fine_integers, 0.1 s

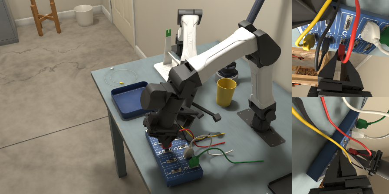R 371 259 44, 69 58 -43, -1 61 80, 0. L 453 285 76, 35 -3 -94, 10 99 1, 14. Camera 737 820 767, -29 -72 -63, -92 40 -2
37099,25898,4411,4160,21640,10799,0,45290,28504,7570,1410,27758,-123,1397

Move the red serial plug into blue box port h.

37098,25899,4435,4159,21643,10801,0,45335,28504,7404,1408,27728,-122,397
